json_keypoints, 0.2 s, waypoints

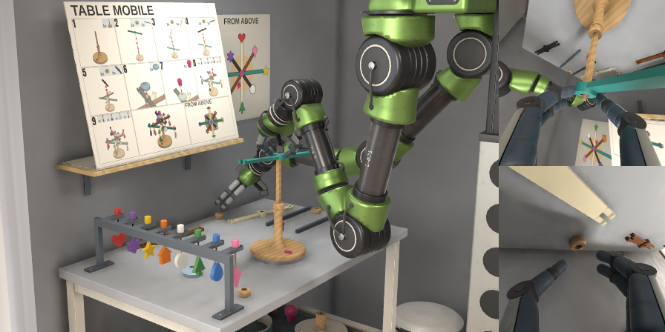R 817 -111 813, 49 52 -70, -56 80 21, 42, tips 0 -30 146, 12 29 146, -12 29 147. L 483 51 1048, 33 -63 -70, 82 56 -12, 32, tips 0 26 150, 12 -17 145, -12 -29 146. Base. Camera -534 1478 1405, 60 -77 -22, -79 -62 0
{"right": {"points": [758.6, -173.0, 897.7, 834.2, -135.7, 806.9, 799.8, -86.1, 819.6], "thumb": [0.0, -29.8, 145.5], "index": [11.5, 28.9, 146.2], "middle": [-11.5, 29.2, 146.5]}, "left": {"points": [442.7, 126.7, 1132.2, 504.3, 65.7, 1045.1, 461.4, 36.2, 1051.2], "thumb": [0.0, 26.2, 149.8], "index": [11.5, -17.3, 145.1], "middle": [-11.5, -29.4, 146.4]}, "base": [0.0, 0.0, 0.000]}

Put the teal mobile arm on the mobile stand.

{"right": {"points": [758.7, -172.9, 897.7, 834.3, -135.8, 806.9, 799.8, -86.0, 819.6], "thumb": [0.0, -29.7, 145.5], "index": [11.5, 28.9, 146.1], "middle": [-11.5, 29.4, 146.5]}, "left": {"points": [442.3, 126.9, 1108.5, 498.0, 61.8, 1022.4, 467.1, 40.5, 1026.7], "thumb": [0.0, 23.6, 149.3], "index": [10.5, -14.2, 144.2], "middle": [-11.5, -29.5, 146.4]}}
